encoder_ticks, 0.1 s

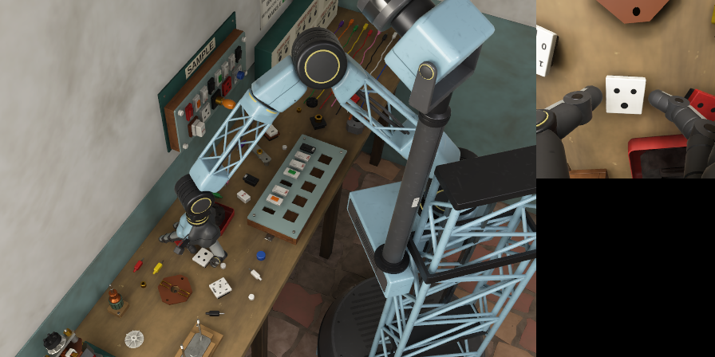R joints -58 44 28 103 -30 41 63, 184 654 832, 0 0 -100, 76 65 0, 54, tips 0 -40 176, 30 125 157, 0 38 178, -30 122 159. Torso joints 462. Camera -799 734 2347, 61 -17 -77, -26 -97 1
1386,2554,2371,3219,1702,2509,2766,54,0,-40,176,30,125,157,0,38,178,-30,122,159,462

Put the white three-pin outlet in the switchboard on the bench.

1386,2554,2371,3220,1702,2509,2766,50,0,-37,176,30,124,158,0,35,178,-30,125,157,462
